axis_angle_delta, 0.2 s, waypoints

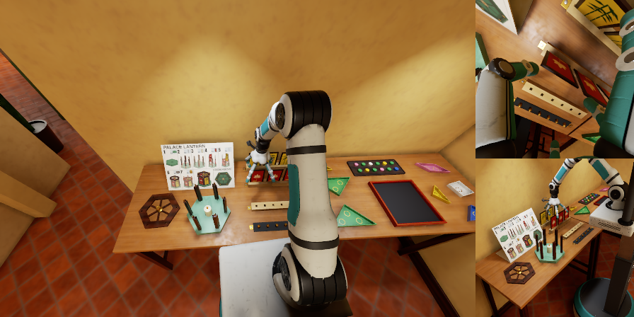R 598 -18 1025, 0 0 -100, -41 -91 0, 134, tips 0 -50 146, 111 -35 130, 34 47 146, -68 94 130, -111 -36 130. Base. Camera 20 177 1816, 64 -8 -76, -13 -99 0

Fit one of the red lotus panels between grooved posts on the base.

position: 0.0 0.0 0.0; rotation: 0.11 -0.13 0.99 0.9; gripper: 10.9; thumb: 0.0 -1.0 0.0; index: 0.2 -0.1 -0.1; middle: -0.7 -1.1 0.0; ring: 2.2 -3.1 1.7; little: -0.2 0.0 -0.1
base: 0.0 -0.1 0.0
